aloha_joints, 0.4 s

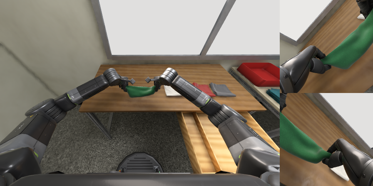R joints 53 29 -55 96 33 -79 45, 549 -119 946, 1 0 -100, 99 12 1, 1, tips 13 32 125, 17 47 124, 5 50 127, -13 47 122, -27 70 109. L joints 60 32 -65 96 38 -73 47, 547 104 946, 1 0 -100, -98 21 -1, 1, tips 16 -35 125, 24 -50 126, 5 -52 127, -13 -48 122, -27 -49 109. Torso joints 357. Base. Head 0 49. Camera 73 0 1446, 66 0 -76, 0 -100 0
[1.043, 0.557, -1.137, 1.683, 0.662, -1.270, 0.812, 0.01, 0.016, -0.035, 0.125, 0.024, -0.050, 0.126, 0.005, -0.052, 0.127, -0.013, -0.048, 0.122, -0.027, -0.049, 0.109, 0.930, 0.514, -0.964, 1.682, 0.568, -1.372, 0.778, 0.01, 0.013, 0.032, 0.125, 0.017, 0.047, 0.124, 0.005, 0.050, 0.127, -0.013, 0.047, 0.122, -0.027, 0.070, 0.109, 0.357, 0.000, 0.000, 0.000, -0.001, 0.849]

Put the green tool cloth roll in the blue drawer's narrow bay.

[1.043, 0.558, -1.136, 1.684, 0.663, -1.270, 0.812, 0.00, 0.018, -0.063, 0.114, 0.020, -0.037, 0.120, 0.005, -0.043, 0.122, -0.012, -0.047, 0.122, -0.028, -0.049, 0.109, 0.930, 0.514, -0.964, 1.682, 0.568, -1.373, 0.778, 0.00, 0.017, 0.060, 0.115, 0.020, 0.035, 0.119, 0.004, 0.041, 0.121, -0.013, 0.047, 0.122, -0.027, 0.069, 0.109, 0.357, 0.000, 0.004, -0.026, -0.001, 0.848]
